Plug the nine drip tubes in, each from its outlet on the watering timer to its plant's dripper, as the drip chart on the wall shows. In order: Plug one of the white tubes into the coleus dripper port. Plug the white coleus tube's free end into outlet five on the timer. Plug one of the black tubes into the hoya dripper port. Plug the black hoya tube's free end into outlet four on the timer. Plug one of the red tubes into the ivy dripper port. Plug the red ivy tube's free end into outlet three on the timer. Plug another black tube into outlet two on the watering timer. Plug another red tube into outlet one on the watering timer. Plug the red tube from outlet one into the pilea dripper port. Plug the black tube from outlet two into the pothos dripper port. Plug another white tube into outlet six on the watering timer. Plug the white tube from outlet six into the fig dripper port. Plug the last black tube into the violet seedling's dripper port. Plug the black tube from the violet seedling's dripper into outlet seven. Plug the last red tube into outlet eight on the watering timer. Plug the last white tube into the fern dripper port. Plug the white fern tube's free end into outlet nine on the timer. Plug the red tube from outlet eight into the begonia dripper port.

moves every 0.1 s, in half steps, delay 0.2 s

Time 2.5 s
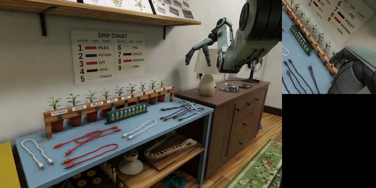C517 R594532539500600500410500544115t519487648i527625649m505626650r484626645e605522461

hold
B504500498
B514500492
B526500484
B537499478
R495502504 B546499473
B551499471
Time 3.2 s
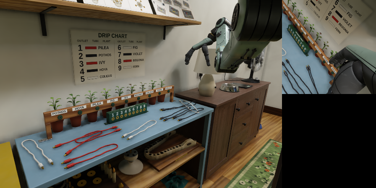C517 R593532543500600500412500548115t519487648i527625649m505626650r484626645e600522465

B552499470
B548499470
B542499474
B533499481
R501500497 B520499489
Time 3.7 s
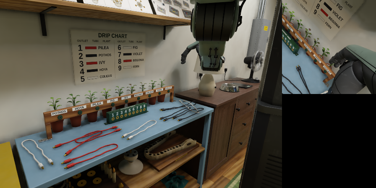C517 R589532556500600500418500558115t519487648i527625649m505626650r484626645e588522477

hold
hold
hold
hold
hold
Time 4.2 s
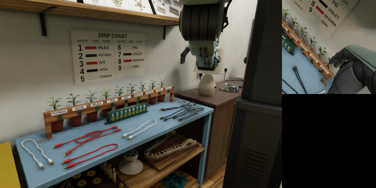C517 R589532558500600500419500559115t519487648i527625649m505626650r484626645e586522480

B500500500
Ri498500500m500490500r500497500
Ri496500500m500464493r500471500
Ri494500499m501437469r501436480
Ri494500499m502441451r502430450
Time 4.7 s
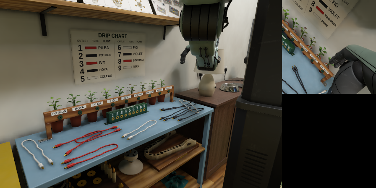C517 R588532559500600500419500559115t519487648i526625649m505620650r484624646e586522480

Rm504465449r503453442
Rm502488469r502484456
Rr501498480
Rm500499496r500500491
hold
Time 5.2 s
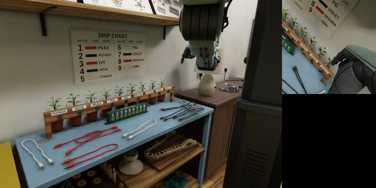C517 R589532559500600500419500559082t519487648i520625648m508552591r487548583e586522480

hold
hold
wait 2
R503516495498512501500t500502501i500492502
R508534491497524503500t500505501i500488502
R509544489496530506500t500509501i500486501
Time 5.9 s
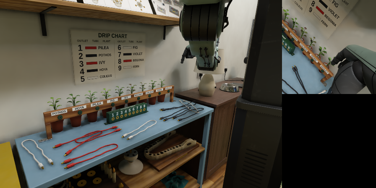C517 R589533558500600499422500562082t519487648i520624648m508552590r486548580e586524479

R510548486496534506500t500511501i500488500
R510550486495536504500t500510501i500489500
R508550487497536505500t500507499i500490496
R508550487497536505500t500505498i500489490
R510552486497536505500t500507499i502490485
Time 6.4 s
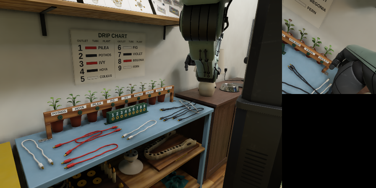C517 R591547555494600496446500584057t520501650i520602649m508552590r486548580e584539471

R512550486497536505500t500508500i502491485
R512552484497536505500t500509495i502491490
R510552484498534507500t500511488i501490495
R508552487498534507500t501512482i501490499
R510550486500536506500t502511484i501495500
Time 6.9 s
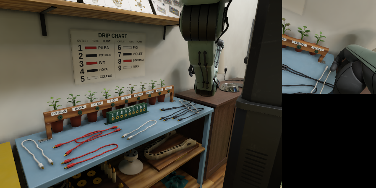C517 R594561551487599497478500598036t520514644i522586630m508552590r486548580e581553461

R510550484500536506500t502510491i501495500
R510552484500536506500t501510497
R510552484499536504500t500508499i500497500
R510550484499534504500t500504500
R508550485502534506500
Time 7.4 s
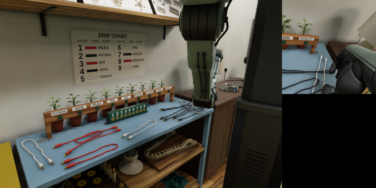C517 R596574547480598502510500600016t522529629i524578630m508552589r486548580e577563452

R508552485502536506500t500502500
R508552485502536506500t500503500
R510550484504536505500t500501499i500497499
R510552484504536505500i500499500
R510550484504536505500t500501500
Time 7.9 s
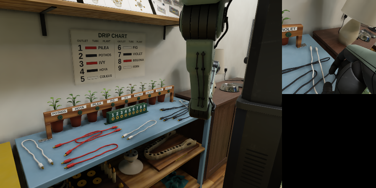C517 R599590543476596512546500589011t522534629i523577630m508552589r486548580e569574438

R510550484504536505500i500501500
R507552483505536503500i500501500
R505550484505534503500
R506540487503528503500
R505530490503520501500
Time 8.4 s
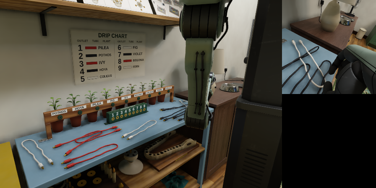C517 R602602540478595523571500570010t522535629i524577630m508552589r486548580e563579430

R503516495503512501500
hold
hold
R489520518499500498500t500501500i500498500
R480540536499502498500i500499500
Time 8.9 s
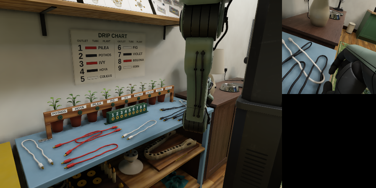C517 R603608538479594528580500560010t522535629i524577630m508552589r486548580e560581425

R477548541498504501500t501505498i501495498m500500498r500501498
R478546536500504500500t500502500i500498500m500501500r500501500
R486540523t500502499i500497499m500500499
R494532508t501505498i501495498m500500497r500500498
R498518501t500500501i500500501m500500501r500500501
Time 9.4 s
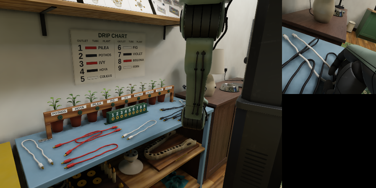C517 R597620547480594527581500558006t522538628i524574630m508553589r486549579e559579430

Rt500501500i500499500m500500501r500499500
R500500500t499497502i499503502m500500503r500500502
hold
Rt500501501i500499501
Rt500505500i501495500
Rt500506500
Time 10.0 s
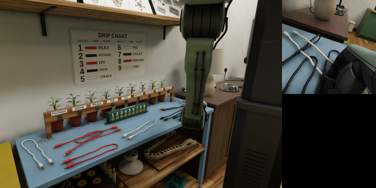C517 R597622548480594528581500558005t522539629i524573630m508552589r486549580e559579430

Rt500505500i501495500
Rt500504500i500495500
Ri500495500
Rt500504499i500495499
Rt500505499i501494499
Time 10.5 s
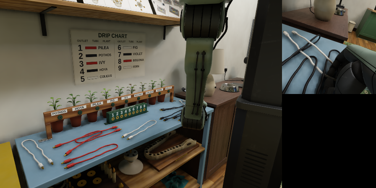C517 R597622548480594528581500558000t522544630i525567631m508552589r486549580e559579430

Rt501504497i501495497
Rt502512493i503488493m500500497r500500497
Rt503519488i504482488m500500496r500500496
Rt503520488i503481488
R500500500m500500496r500500497
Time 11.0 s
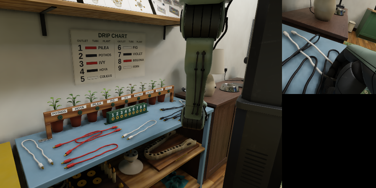C517 R597622548480594528581500558000t523545629i527564631m508552588r486549578e559579430

Rm500500496r500500497
Rm500500496r500500497
Rm500500496r500501497
Rm500500496r500501497
R500498500r500501497
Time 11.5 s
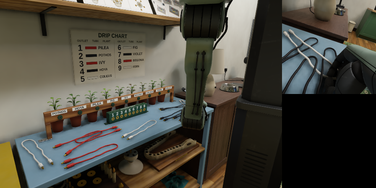C517 R597622548480594528581500558000t523546629i525564630m508552582r486549573e559579430

R500488500m500500497r500501497
R502474499m500501497r500501497
R507458502
R514448504m500501499r500501498
R521440506
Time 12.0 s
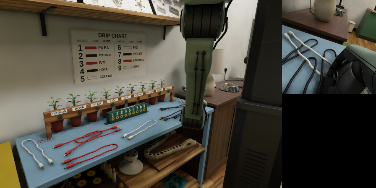C517 R598619548480594528581500558000t523546629i525564630m508553577r486551569e559579430

R523438507
R523438512
R521436519
R519436521
R517438522
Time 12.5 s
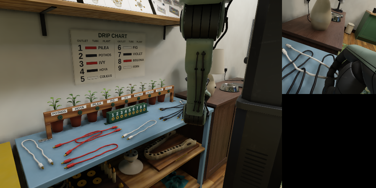C517 R603601550480594528581500558000t523546629i525564630m508554576r486552567e563575438

R515446520
R510456518
R505474509
R501492502
hold
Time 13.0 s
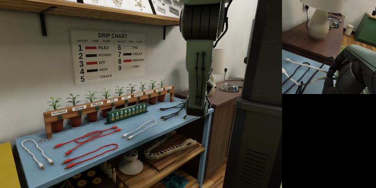C517 R607588555480594528581500558000t523546629i525564630m508554576r486552567e567570445

hold
hold
hold
hold
hold
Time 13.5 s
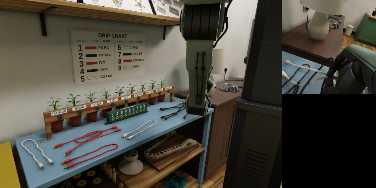C517 R607587556480594528581500558000t523546629i525564630m508554576r486552567e567570446

hold
hold
R506472511
R513444521500502500500
R514432525
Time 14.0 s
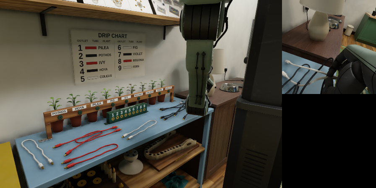C517 R607586556480594528581500558000t523546629i525564630m508554576r486552567e568569447

R512430524
R510426524
R507424523
R502424520
R500426519
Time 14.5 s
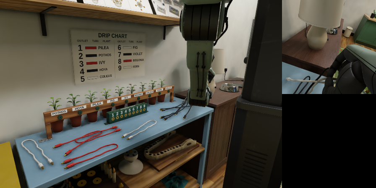C517 R611567563481594528582500557000t522546629i525564631m508554576r486552567e573559459

R498426520
R495424518
R495424518
R495424518
R495426518
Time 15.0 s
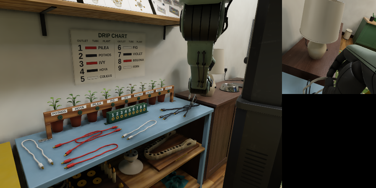C517 R610548568481594528582500558000t522546628i525564631m508554576r486552567e575549467

R495428516
R496438514
R497452511
R498476507
R499492503
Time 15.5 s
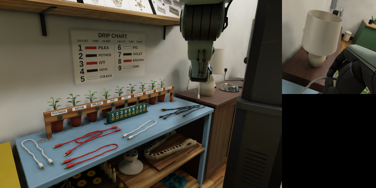C517 R609528573481594528582500557000t522546628i525564631m508554576r486552567e577534478

hold
hold
hold
hold
hold
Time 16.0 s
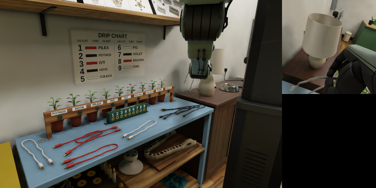C517 R609526573481594528582500557000t522546628i525564631m508554576r486552567e577533478

hold
hold
hold
hold
hold
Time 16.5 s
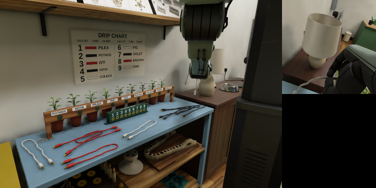C517 R609526573481594528582500557000t522546628i525564631m508554576r486552567e577533478

hold
hold
hold
hold
hold
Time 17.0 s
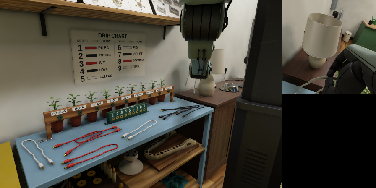C517 R609526573481594528582500557000t522546628i525564631m508554576r486552567e577533478

hold
hold
hold
hold
hold
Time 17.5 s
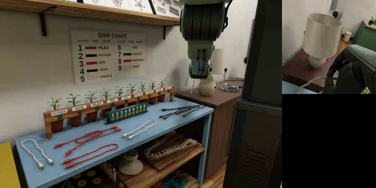C517 R609526573481594528582500557000t522546628i525564631m508554576r486552567e577533478

hold
hold
hold
hold
hold
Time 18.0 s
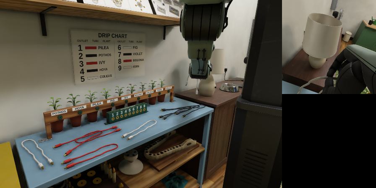C517 R609526573481594528582500557000t522546628i525564631m508554576r486552567e577533478

hold
hold
hold
hold
hold
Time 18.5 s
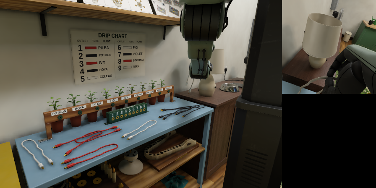C517 R609526573481594528582500557000t522546628i525564631m508554576r486552567e577533478

hold
hold
hold
hold
hold
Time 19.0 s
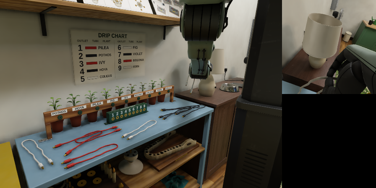C517 R609526573481594528582500557000t522546628i525564631m508554576r486552567e577533478

hold
hold
hold
hold
hold
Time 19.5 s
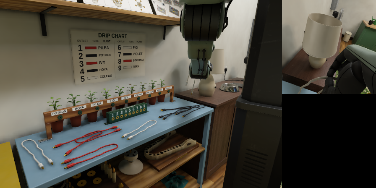C517 R609526573481594528582500557000t522546628i525564631m508554576r486552567e577533478

hold
hold
hold
hold
hold
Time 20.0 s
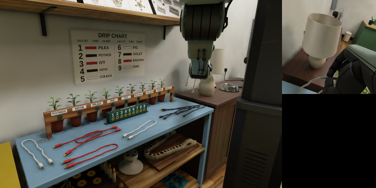C517 R609526573481594528582500557000t522546628i525564631m508554576r486552567e577533478

hold
hold
R496516520500494500500
R491532543500488500500
R488542554501486502500
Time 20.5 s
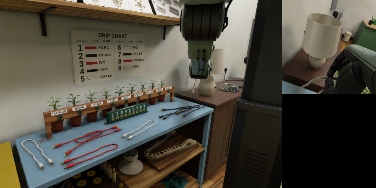C517 R609526574481594528581500558000t522546628i525564631m508554576r486552567e577533478

R489544556503486501500
R491544556502484499500
R489542556502484499500
R489542556502486499500
R491544549502486499500
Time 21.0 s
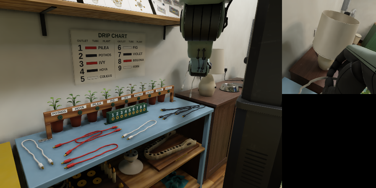C517 R606538589476594524572501569000t522546628i525564630m508554576r486552567e576528481

R505542522503488501500
R521540487504492501500
R532532462
R533526452
R530524450500500500500
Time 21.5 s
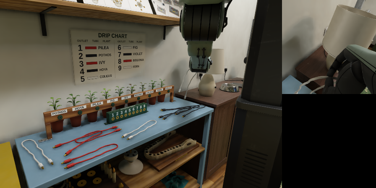C517 R607550594473594522564500577000t523546628i525564630m508554576r486552567e579530479

R530528450
R526536452498504501500
R525544454498506501500
R519550460500508500500
R514558464500510500500
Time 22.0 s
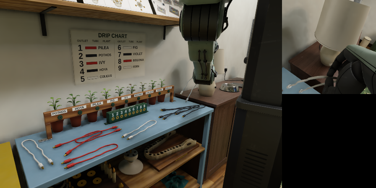C517 R616558581474594523566500575000t523546628i525564630m508554576r486552567e581543470

R509564470498512501500
R507568475498514501500
R505568475500514500500
R505568475500514500500
R503566478500514500500
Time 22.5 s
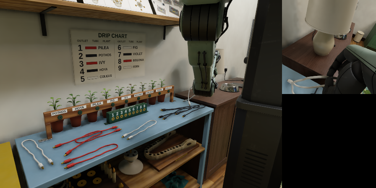C517 R619575572477594525574500567000t522546628i525564630m508554576r486552567e578555460

R502566480500512500500
R501566483500512500500
R500564485500512500500
R498560488499510498500
R498558492499508498500
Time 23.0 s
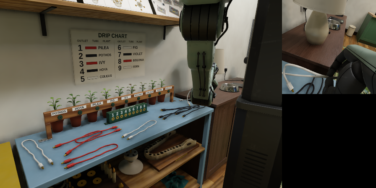C517 R620594567479594528582501558000t522546628i525564630m508554576r486552567e574563453

R496558493500508500500
R494554496500508500500
R494554496500508500500
R495556497500506500500
R497550497499506498500
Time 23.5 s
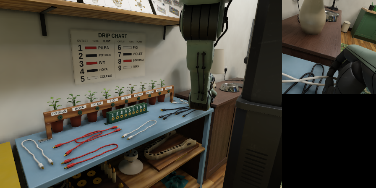C517 R619610565482594529586501551000t522546628i525564630m508554576r486552567e571566450

R497542497502506499500
R497526499502504499500
R497512499
hold
hold
